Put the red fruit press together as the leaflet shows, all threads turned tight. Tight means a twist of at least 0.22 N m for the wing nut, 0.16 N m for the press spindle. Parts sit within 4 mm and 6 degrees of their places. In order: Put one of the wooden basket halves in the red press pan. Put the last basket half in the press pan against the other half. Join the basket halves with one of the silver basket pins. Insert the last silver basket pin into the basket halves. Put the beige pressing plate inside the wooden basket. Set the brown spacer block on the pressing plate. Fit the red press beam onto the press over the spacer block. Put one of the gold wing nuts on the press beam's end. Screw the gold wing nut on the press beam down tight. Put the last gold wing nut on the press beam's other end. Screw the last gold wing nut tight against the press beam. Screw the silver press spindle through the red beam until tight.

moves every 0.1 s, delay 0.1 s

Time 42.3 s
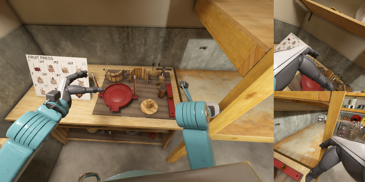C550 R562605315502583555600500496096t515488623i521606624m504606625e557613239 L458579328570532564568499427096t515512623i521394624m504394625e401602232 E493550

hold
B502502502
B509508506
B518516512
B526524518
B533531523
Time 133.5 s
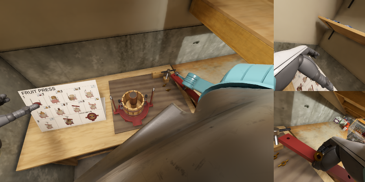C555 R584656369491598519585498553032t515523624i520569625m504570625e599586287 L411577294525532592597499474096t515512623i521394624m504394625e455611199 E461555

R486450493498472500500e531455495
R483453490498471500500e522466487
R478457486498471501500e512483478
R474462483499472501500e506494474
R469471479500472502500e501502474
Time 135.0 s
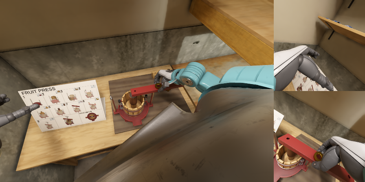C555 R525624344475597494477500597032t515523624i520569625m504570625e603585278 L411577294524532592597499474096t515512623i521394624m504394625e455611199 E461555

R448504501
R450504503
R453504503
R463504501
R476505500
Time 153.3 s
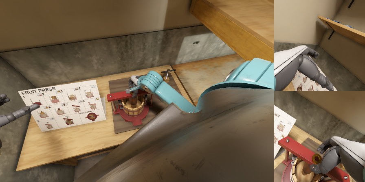C555 R494634345477597496479499598053t515513624i522581626m504581625e568607282 L411577294525532592597499474096t515512623i521394624m504394625e456611199 E461555

R500495500
hold
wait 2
Rt500499501i499501500m500499500
Rt500493502i498508501m500488495
Rt500485501i496516500m501474480
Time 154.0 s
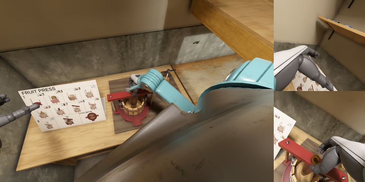C555 R494632345477597496479499598054t515512624i521582626m504580625e568607283 L411577294525532592597499474096t515512623i521394624m504394625e456611199 E461555

Rt500480499i495521498m502468462
Rt501482498i496516497m502476461
Rt500489498m501489471
hold
Rm500499494
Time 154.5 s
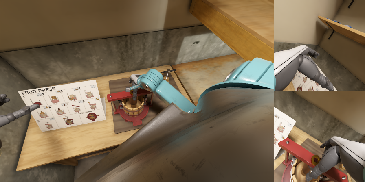C555 R494632345477597496479499598070t515489623i516603625m506544579e568607283 L411577294525532592597499474096t515512623i521394624m504394625e456611199 E461555

Ri499498500m500500497
R501495502t500505501i499493501
R502488504501500500500t500511501i500488500
R508485514504501500500t500513501
R515487528508502499500t500513500
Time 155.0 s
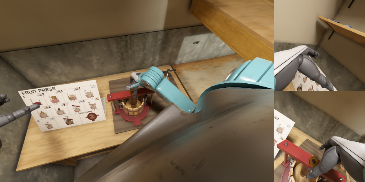C555 R495628347477597497479498598057t515496624i515592627m506544574e568607284 L411577294525532592597499474096t515512623i521394624m504394625e456611199 E461555

R520494538513504499500t500512500i500494499
R523503542519505499500t500512500i500489500
R525510543523505499500t500512500i500487500
R526513542525506499500t500511500i500488500
R530515538524506498500t500510500i500493500
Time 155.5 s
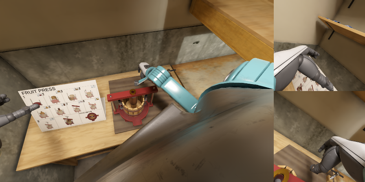C555 R507628369480594529486468594032t515514624i515578625m506544574e573605285 L411577294525532592597499474096t515512623i521394624m504394625e455611199 E461555

R534517534522506497500t500508500i500496500e495504481
R539517529516505496500t500502500i500496500e498502488
R543517523507505495500t500499500i499499500e504499497
R547515518498505495500t500506499i500492499m500500499e518492508
R549513513490505495500t500502500i500498500m501500500e533482519
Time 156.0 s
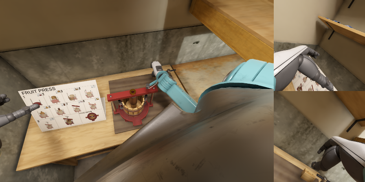C555 R527637386490584554492445583022t515521624i515572625m506544574e574606278 L411577294525532592597499474096t515512623i521394624m504394625e456611199 E461555

R551514508482504495500t501508499i501493499m500500499
R550516506477503496500t500499500i500502500m500500501
R547521505476503498500
R543528504476503499500i499503501
R535534503479503500500
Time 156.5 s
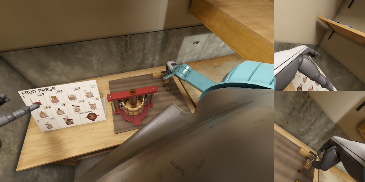C555 R554647389499598521495479598017t515525624i516570625m506543574e593591292 L411577294525532592597499474096t515512623i521394624m504394625e455611199 E461555

R526539502484503500500
R516536501490502500500
R507528501495501500500
R501517500
hold
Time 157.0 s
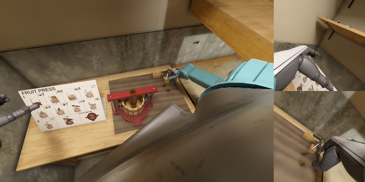C555 R564664389499600500498500600018t515524624i515570626m506543574e593586303 L411577294525532591597499474096t515512623i521394624m504394625e456611199 E461555

hold
hold
R500503500 L500503500e490503493
R500510500e497513497 L500510500e474510484
R500518500e495524495 L499518500e463516478
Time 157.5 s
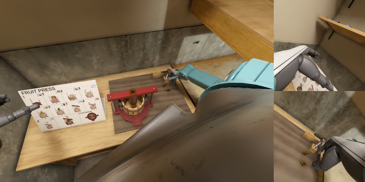C555 R564665389499600500498500600018t515524624i515570626m506543574e591586303 L411578294524532592597499474096t515512623i521394624m504394625e454611198 E461555

R500524499500500499500e493529495 L499524500e461517476
R500526500e493529496 L500526500e467515479
R500524500e494527497 L501524500e481517488
R500520501e496526497 L501521500e493520497
R500517500e498525496 L500517500e497521502
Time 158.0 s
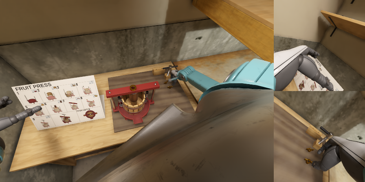C555 R565667388500600500498500600018t515524624i515570626m506543574e589590300 L412579293524532592597499474096t515512623i521394624m504394625e439609187 E461555

R500511500e499521496 L500511500e496518505
Re499511497
hold
hold
R500501500
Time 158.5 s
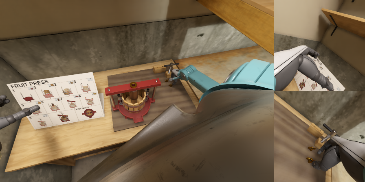C555 R566665387500600500498500600018t515524624i515570626m506543574e589592298 L412577292525532592597499474096t515512623i521394624m504394625e438610188 E461555

hold
R500502500
R500506500
R499511500
R499516501
R500518500
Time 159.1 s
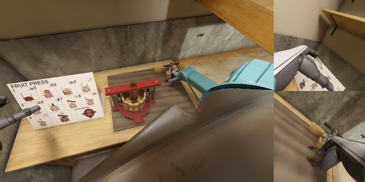C555 R565667387500600500498500600018t515524624i515570626m506543574e587593299 L412577292525532592597499474096t515512623i521394624m504394625e438610187 E461555

R500516500
R500512500t500505501i500494500
R500509500
R500507500t500505500i500494500
Rt500506500i500493500
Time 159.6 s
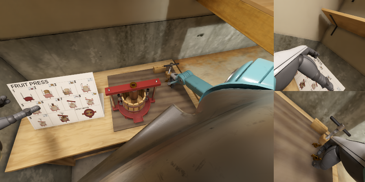C555 R565675387500600500498500600013t515527625i515567626m506543574e583595300 L412577292525532592597499474096t515512623i521394624m504394625e438610187 E461555

Rt500506500i500494500
Rt500506500i501493500
Ri501492499
Rt500505498i501493498
Rt501508497i502490496m500500497
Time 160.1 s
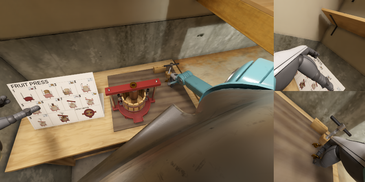C555 R565675388500600501498499600006t515532625i515562627m506543574e583595301 L412577292525532592597499474096t515512623i521394624m504394625e438610187 E461555

Rt501512496i502488496
Rm500500497
R500498499499500500500m500500497
R500491499m500500497
R498478499500498500500t502512497m500500497
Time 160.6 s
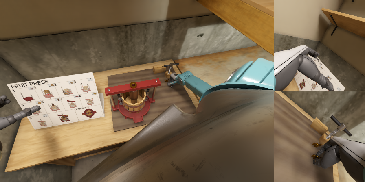C555 R565675387500600500498500600005t515532624i516560626m506544571e583595300 L412577292525532592597499474096t515512623i521394624m504394625e438610187 E461555

R494465498500495500500
R488456496500493500500m500500497
R480455494499491500500
R472458491499490500500
R465462490500489500500t502511497m500500497
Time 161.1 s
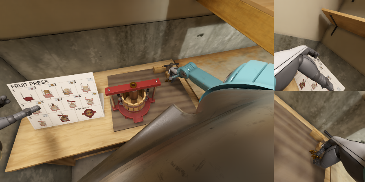C555 R560657386500600500489500599005t515532625i516560626m506544567e593589298 L412577292525532592597499474096t515512623i521394624m504394625e438610187 E461555

R461467488500489501500
R458472487499488501500
R455475486499487500500m500501498
R454478486500487500500
R454479484500487500500
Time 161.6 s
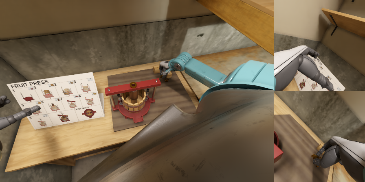C555 R539640379500600500467500595005t515532625i516560626m506544564e595585301 L412577292524532592597499474096t515512623i521394624m504394625e438610187 E461555

R455479483499487500500
R455479481499486500500
R455480480500486501500
R456480478500487501500
R457479477499487500500
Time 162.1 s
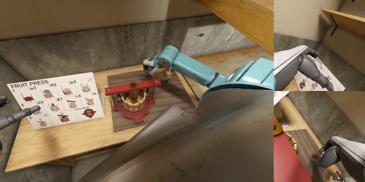C555 R514628369501600500445500584005t515532625i516560626m506545563e588586309 L412577292524532592597499474096t515512623i521394624m504394625e438610187 E461555

R458479476499487500500
R459479474500487501500
R460480472500487501500
R460480471500488500500
R460481471499489500500
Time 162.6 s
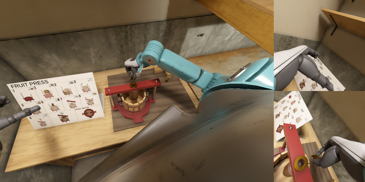C555 R492617356500600500427500568005t515532625i516560626m506545563e576589316 L412577292524532592597499474096t515512623i521394624m504394625e438610187 E461555

R460482470499489500500
R461487470500490500500
R462494471500491500500
R468502476499493501500
R480510486499496501500
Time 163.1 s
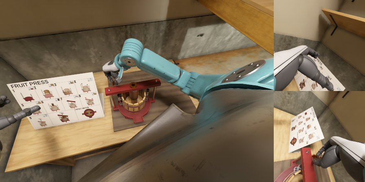C555 R471610340501600500415501553005t515532625i516560626m506545563e556592321 L412577292524532592597499474096t515512623i521394624m504394625e438610187 E461555

R492512494500498501500
R499507498500499500500
hold
hold
hold
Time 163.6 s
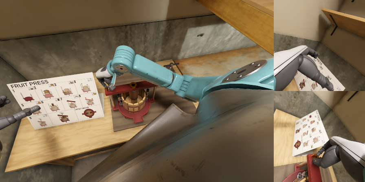C555 R465613336501600499413501549005t515532625i516560626m506545563e552594319 L412577292525532592597499474096t515512623i521394624m504394625e438610187 E461555

R499500501501500501500
R499501502
R499502502
R500504501
R500505500
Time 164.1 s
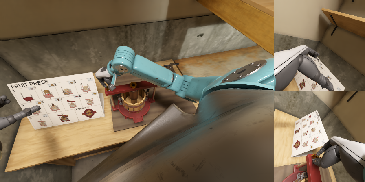C555 R465614337500600500413500549005t515532625i516560626m506545563e552594319 L412577292525532592597499474096t515512623i521394624m504394625e438610187 E461555

R500505500
hold
hold
hold
hold
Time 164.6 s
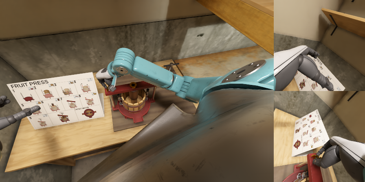C555 R465615336500600500413500549006t515531625i516559626m506545563e553595318 L412577292525532592597499474096t515512623i521394624m504394625e438610187 E461555

R499501500500509500500
R499501500500519500500
R500501500500528500500
R500501500500533500500t504512497i501491497
R500501500500532500500
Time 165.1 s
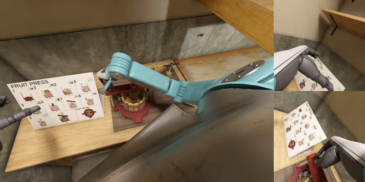C555 R465615337500600500431500573006t514531625i516559626m506545563e549598315 L412577292525532592597499474096t515512623i521394624m504394625e438610187 E461555

R500500500501527500500t504509498i501493498
R499499499501516499500t501503499i500498499
R499497499500506499500t499499500i500501500
R500494500i500501500
R502492502t500498500i500501500
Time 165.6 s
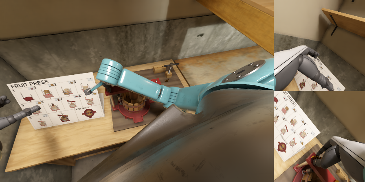C555 R465615336500600500458500591008t514530625i515561626m506545563e540601310 L412577292525532592597499474096t515512623i521394624m504394625e438610187 E461555

R508493507t500497500i500502500
R516495510t501494500i500507500m500500502
R525498499t501490500i500511500m500499507
R528500482i499511500m500499505
R514502469500499500500m500499507
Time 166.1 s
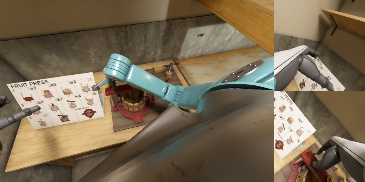C555 R473612337500600500458500591019t514523625i516569626m506544567e545600311 L412577292525532591597499474096t515512623i521394624m504394625e438610187 E461555

R496504465500498500500m500500506
R482504474500497500500m500500505
R477503487500495500500e482500500
R477501500500494500500
R480500511500493500500t500501500m500500501
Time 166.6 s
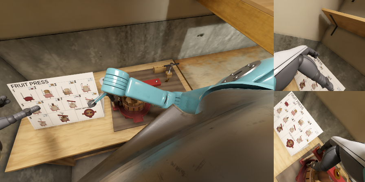C555 R468613325500600501452499588025t515519625i515574626m506544573e544603306 L412577292525532592597499474096t515512623i521394624m504394625e438610187 E461555

R488500520500492500500
R498500525500491500500i501502500
R511501523500490500500
R521501518500489500500
R527501507500488500500i499503500
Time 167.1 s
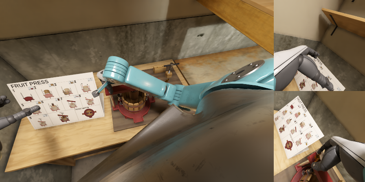C555 R467613335500600501438500579023t515520625i516572626m506544574e545600312 L412577292525532592597499474096t515512623i521394624m504394625e438610187 E461555

R527500495500487500500i499502499
R519500484500486500500
R508500479499486500500i499497499
R495501480499485500500i500495500
R485501486500484500500i501494500
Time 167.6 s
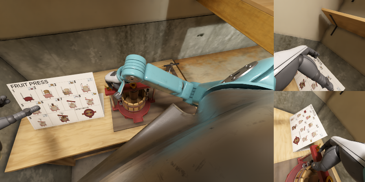C555 R475613330500600500421500561026t515520625i514578625m506544574e560597313 L412577292525532591597499474096t515512623i521394624m504394625e438610187 E461555

R479501498500483500500
R478500510499483500500i501498500
R485500522499483500500
R496500529500482500500i500502501
R509501528500482500500i500504501
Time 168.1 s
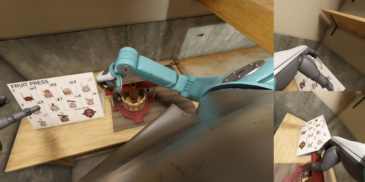C555 R467614333500600500406500533022t515520625i516570625m507544574e556594319 L412577292524532592597499474096t515512623i521394624m504394625e438610188 E461555

R518500523500482501500
R524500512500482501500i499502500
R525500501500481500500
R519501490500481499500
R508501482500480499500i500496499
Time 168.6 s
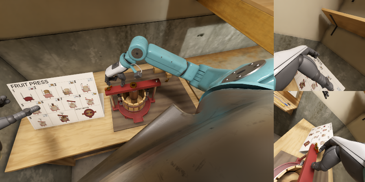C555 R476614340499600500400499499026t515520625i514578626m507544574e566586324 L412577292525532592597499474096t515512623i521394624m504394625e438610187 E461555

R494501481500480500500i501495499
R483501486500480500500
R476501498500480500500
R475500510500480500500
R481500519500482499500i500503501
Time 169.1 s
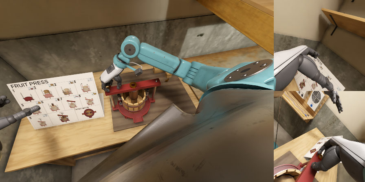C555 R470614335499600500407499462022t515520625i516570624m507544574e559585328 L412577292524532592597499474096t515512623i521394624m504394625e438610188 E461555

R490500523500484499500i500504501
R498500520500488500500i499504501
R502500513500491501500
hold
Ri500498500
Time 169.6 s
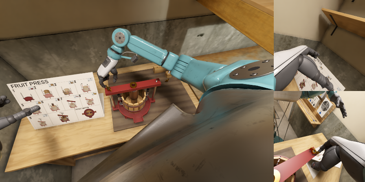C555 R467614343499600499419499441025t515520625i515577626m506544574e548581332 L412577292525532592597499474096t515512623i521394624m504394625e438610188 E461555

R501500501i500497500
hold
R501500501500499500500i500496500
R502500504500497500500i500495499
R503500508500494500500
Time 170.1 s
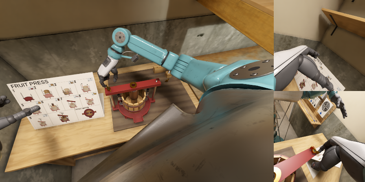C555 R467614343499600499420499440025t515520625i515576626m507544574e548581332 L412577292525532592597499474096t515512623i521394624m504394625e438610188 E461555

R509501510500489500500i500495499
R515501508501486500500
R518500500501483499500
R516500490500482499500
R506500482500482500500i501497500
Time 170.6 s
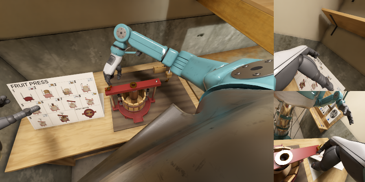C555 R473614346500600500436500423023t515520625i515573625m507544574e547578334 L412577292525532592597499474096t515512623i521394624m504394625e438610187 E461555

R495501478500482500500
R482501482500482499500
R474501490500483499500i500503500
R472501503500484500500i500505500
R474500514500485500500i499506501
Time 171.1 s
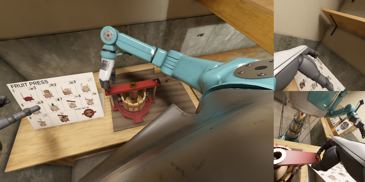C555 R467615338500600500465500406021t515520625i516568625m507544574e537577334 L412577292524532592597499474096t515512623i521394624m504394625e438610187 E461555

R483499523500486500500i499505501
R496500526500487500500i499501500
R509500521501487501500e490483505
R518500512501488501500e505488509
R521500500501489500500i500496500e516495508
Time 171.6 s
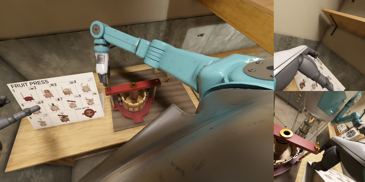C555 R464615348499600499490499400026t515520625i514578626m507544574e521568335 L412577292525532592597499474096t515512623i521394624m504394625e438610187 E461555

R519500489500489499500i501495500e519500506
R510501479500490499500e514501504
R499501475500491500500i501499500e504499502
R486501479500492500500e489494499
R477501486499493500500i500504500e476491496
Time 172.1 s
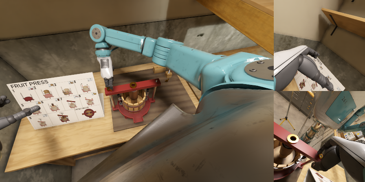C555 R468615341500600500509500400022t515520625i516569625m507544574e527566338 L412577292525532592597499474096t515512623i521394624m504394625e438610187 E461555

R474500499499495500500e468489493
R475499511500496501500i499505500e464487490
R485500520e470486491
R498500524501499500500i499499500
R512500521501499500500i499497500
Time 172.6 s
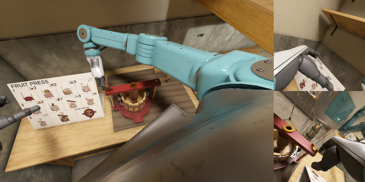C555 R459615344500600499516499401026t515520625i515578625m507544574e512560335 L412577292524532592597499474096t515512623i521394624m504394625e438610188 E461555

R520500514i500496500
R523501502500500500500i501495500
R522501491i501495500
R514501481
R503500476i501499500
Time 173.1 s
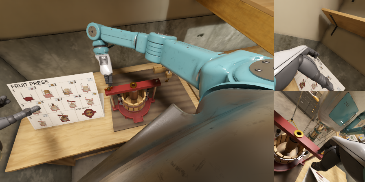C555 R468615346500600500517500401023t515520625i515571625m507544574e520561338 L412577292525532591597499474096t515512623i521394624m504394625e438610187 E461555

R492501479
R486501486i500504501
R486500493i499506501
R489500498i499507501
R493500501i499505500
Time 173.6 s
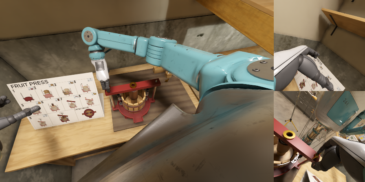C555 R464615339501600500517500402023t515520625i516572626m507544574e521564337 L412577292524532592597499474096t515512623i521394624m504394625e438610187 E461555

hold
Ri498501500
hold
Rt500505500i498500500
R497500499500502501500t500507500
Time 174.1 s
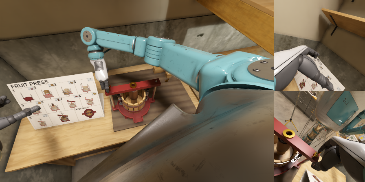C555 R464615339500600500518499402025t515520625i516577626m507544574e519564337 L412577292525532592597499474096t515512623i521394624m504394625e438610187 E461555

R497500499500503501500i499499499
R498500498500504500500t500506499
R499500497500504500500t501502499i500495499
R500500497500506501500t501505498i500492499m500500498
R501500497500507501500t501507498i500489499m500500497
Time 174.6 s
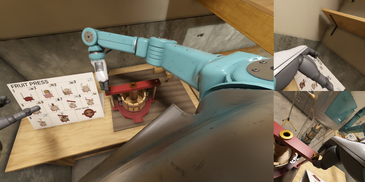C555 R464615338500600500512500401015t515529624i516574625m507544574e521565337 L412577292525532592597499474096t515512623i521394624m504394625e438610187 E461555

R501500497500509500500t500507498m500500497
R501501497500511500500t500506499i500492499m500500497
R501500499500515500500t500505499i500493498m500500497e517502504
R501500499500518500500t501505499i500493498m500500497
R500501500500524500500t502506499m500500497
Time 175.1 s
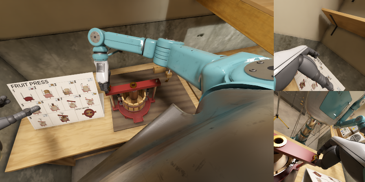C555 R465615336500600500491500400007t513534623i516567624m507544569e528567338 L412577292525532591597499474096t515512623i521394624m504394625e438610187 E461555

R500500500500530501500t503505499i500495499m500500497
R500500500500533501500t503502500i499498500m500500497
R500500500500533500500t503502500i500498500
R500500500499533500500t503503500
R500501500499533500500m500500501e530501499
